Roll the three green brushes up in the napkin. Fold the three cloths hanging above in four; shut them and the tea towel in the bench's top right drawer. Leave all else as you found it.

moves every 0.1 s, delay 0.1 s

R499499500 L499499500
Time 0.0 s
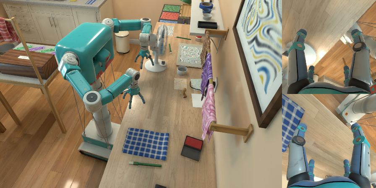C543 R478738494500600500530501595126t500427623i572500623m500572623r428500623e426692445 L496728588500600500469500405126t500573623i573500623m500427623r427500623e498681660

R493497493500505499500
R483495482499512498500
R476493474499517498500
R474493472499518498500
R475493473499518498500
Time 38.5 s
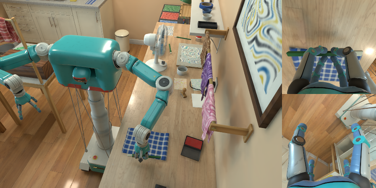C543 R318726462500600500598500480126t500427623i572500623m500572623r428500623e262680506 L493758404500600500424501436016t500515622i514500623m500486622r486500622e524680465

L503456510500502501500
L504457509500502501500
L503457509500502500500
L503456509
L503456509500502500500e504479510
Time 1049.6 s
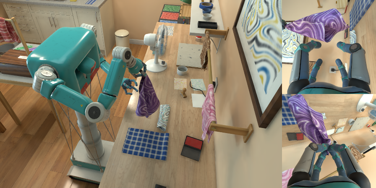C543 R494667474545581537565442549003t500492621i502500618m500509621r490500622e442672409 L477734516562489423451571450056t500535624i534500624m500465623r465500623e397730612

R501498500505513505500 L495500490497498497500
R501498500505512505500t500510494 L495500490497499498500
R502498501506512505500 L495501491497499498500
R502497501506513506500r518500489 L495501490496499497500
R502497500505513506500 L495501490496499497500
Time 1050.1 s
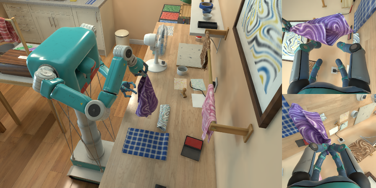C543 R495666475546582534579445526003t500492621i502500618m500509621r490500622e443669409 L475735510564481425455570444056t500535624i534500624m500465623r465500623e394733605

R502497500505512505500e502492501 L495500490497498497500
R502498501505512505500e500489496 L495500490497498497500
R501498501505513505500 L495500490496499497500
R501498501505513505500 L496500490496499497500
R502498501505512505500 L496500490497499497500
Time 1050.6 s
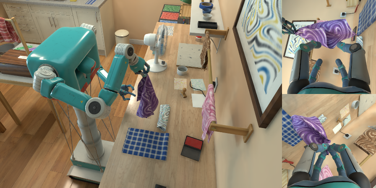C543 R496666475545584532588452501003t500492621i502500618m500509621r490500622e444666409 L472735505564472429461568438056t500535624i534500624m500465623r465500623e392734597

R502497500505512505500 L495500490497499498500
R501498500504512505500e501494500 L495500491497498498500
R500498501503508503500 L496500494
R500498500 L498500498499500499500
hold
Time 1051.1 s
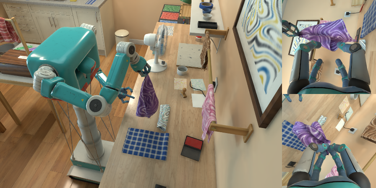C543 R497665475544585529589460479003t500492621i502500618m500509621r490500622e444664411 L470736500565466432465567434056t500535624i534500624m500465623r465500623e391735591

hold
hold
hold
hold
hold
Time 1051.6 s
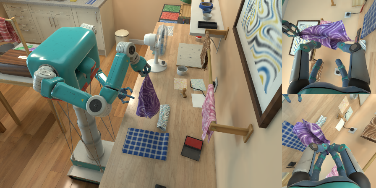C543 R498665475544585529589461479003t500492621i502500618m500509621r490500622e444664411 L470736500564466432465566434056t500535624i534500624m500465623r465500623e391735591

hold
hold
hold
hold
hold
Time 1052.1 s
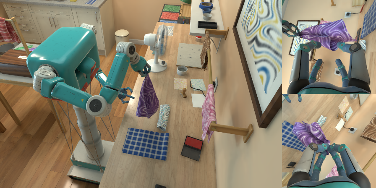C543 R498665475544585529589460479003t500492621i502500618m500509621r490500622e444664411 L470736500564466432465566434056t500535624i534500624m500465623r465500623e391735591

hold
hold
hold
hold
hold
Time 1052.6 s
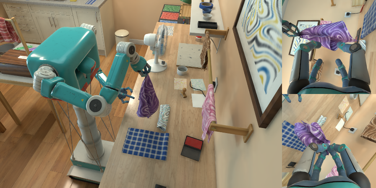C543 R498665475544585529589460479003t500492621i502500618m500509621r490500622e444664411 L470736500564466432465566434056t500535624i534500624m500465623r465500623e391735591

hold
hold
hold
hold
hold
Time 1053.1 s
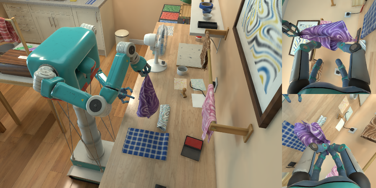C543 R498665475544585529589460479003t500492621i502500618m500509621r490500622e444664411 L470736500564466432465566434056t500535624i534500624m500465623r465500623e391735591

hold
hold
hold
hold
hold
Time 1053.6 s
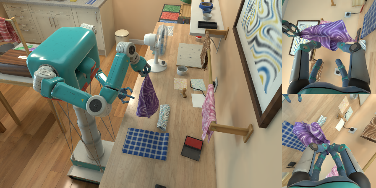C543 R498665475544585529589460479003t500492621i502500618m500509621r490500622e444664411 L470736500564466432465566434056t500535624i534500624m500465623r465500623e391735591

hold
hold
hold
hold
hold
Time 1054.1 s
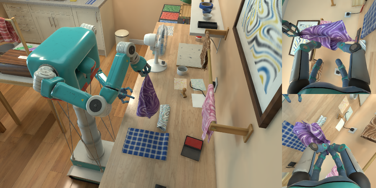C543 R498665475544585529589460479003t500492621i502500618m500509621r490500622e444664411 L470736500564466432465566434056t500535624i534500624m500465623r465500623e391735591

hold
hold
hold
Le505500504
L500498500e512500510
Le517499512
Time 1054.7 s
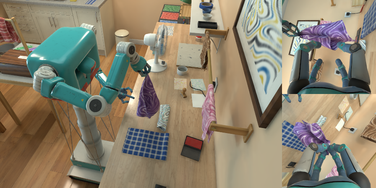C543 R498665475544585529589460479003t500492621i502500618m500509621r490500622e444664411 L470736500564466432465566434056t500535624i534500624m500465623r465500623e392735591

Le518498512
Le519498512
Le520498512
Le521497511
L501498498500498500500t500494500i495500500m500505500r505500500e516498505
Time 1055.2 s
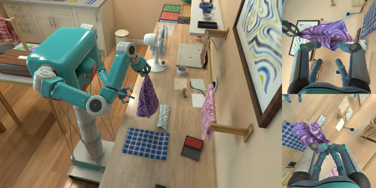C543 R498665475544585529589460479003t500492621i502500618m500509621r490500622e444664411 L470736500564466432465566434056t500535624i534500624m500465623r465500623e402735598

L504495493500495500500e503502490
L507492487500492500500m500505500r505500500e490505477
L507491484500491500500t500495498i493500498m500506498r506500498e486505471
L507491484500491500500t500500499i499500500m500502500r502500500
L508491485500490500500t500501500
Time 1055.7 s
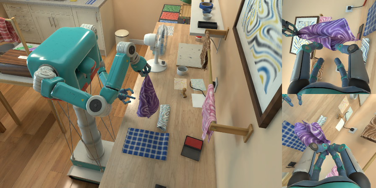C543 R498665475544585529589460479003t500492621i502500618m500509621r490500622e444664411 L473733496571466438472566431044t500528623i528500623m500471623r471500623e402736591

L508491485500490500500
L507491484500491500500i501500500
L508491485500491500500
L508491485500491500500
L507492487500492500500e499497476
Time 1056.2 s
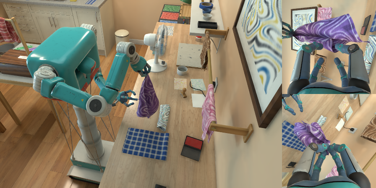C543 R498665475544585529589460479003t500492621i502500618m500509621r490500622e444664411 L478729488581465452485566427044t500529623i529500623m500471623r471500623e397736574

L503495493e501498488
Le500499497
hold
hold
R499499500
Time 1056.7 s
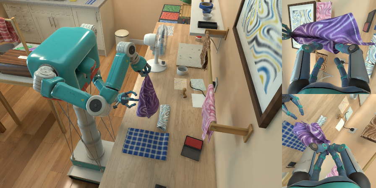C543 R498665475544585529589460479003t500492621i502500618m500509621r490500622e444664411 L480727485584465458490566426044t500529623i529500623m500471623r471500623e397735567

L499498500
hold
hold
Le504501502
Le508501505
L500499500e511501506
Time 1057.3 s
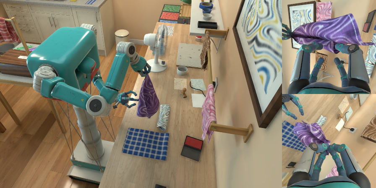C543 R498665475544585529589460479003t500492621i502500618m500509621r490500622e444664411 L480727485584466458490566426044t500529623i529500623m500471623r471500623e397735568

L500498498500499500500t500498499i497500499m500504499r504500499e511501503
L500498494500497500500t500494498i491500497m500509497r509500497e509500496
L501497492500496500500t500498499i498500499m500502499r503500499e505498490
L501496490500497500500t500501501i502500501m500497501r497500501
L502497492500498500500
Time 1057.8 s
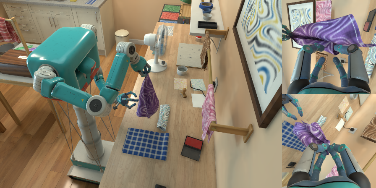C543 R498665475544585529589460479003t500492621i502500618m500509621r490500622e444664411 L481727483585466461492566426035t500525622i524500621m500477621r477500622e402735567

L505496495m500497501r497500501
L507495498500499500500
L508496499e508499499
L508496499e511499501
L508496499e511499501
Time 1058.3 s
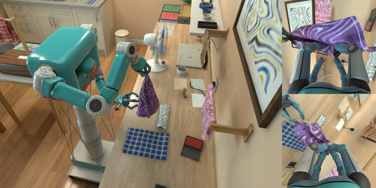C543 R498665475544585529589460479003t500492621i502500618m500509621r490500622e444664411 L484725480586466463494566425042t500528623i527500623m500472623r473500623e404734563

L509495499e510499500
L508495499
L508495499
L508495499
L506496499
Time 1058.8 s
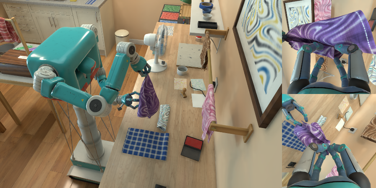C543 R498665475544585529589461479003t500492621i502500618m500509621r490500622e444664411 L489724479586466463494566425042t500528623i527500623m500472623r473500623e409734563

hold
L500498500
hold
hold
hold
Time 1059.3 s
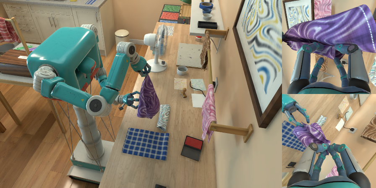C543 R498665475544585529589460479003t500492621i502500618m500509621r490500622e444664411 L490723479586466463494566425042t500528623i527500623m500472623r473500623e410733562

hold
hold
hold
hold
hold
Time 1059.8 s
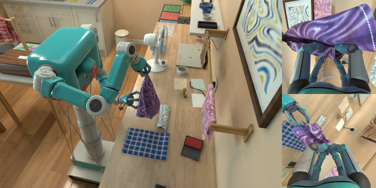C543 R498665475544585529589460479003t500492621i502500618m500509621r490500622e444664411 L490723479586466463494566425042t500528623i527500623m500472623r473500623e410733562

hold
hold
hold
hold
hold
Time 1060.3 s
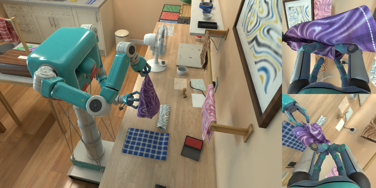C543 R498665475544585529589460479003t500492621i502500618m500509621r490500622e444664411 L490723479586466463494566425042t500528623i527500623m500472623r473500623e410733562

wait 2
L499496501t500499500i498500500m500501500r501500500
L499493500t500495498i493500498m500507498r507500498
L500492500t500497500i498500500m500503500r502500500
L500492500t500497499i495500499m500505499r505500499
L500492500t500499501i500500501m500500501r500500501
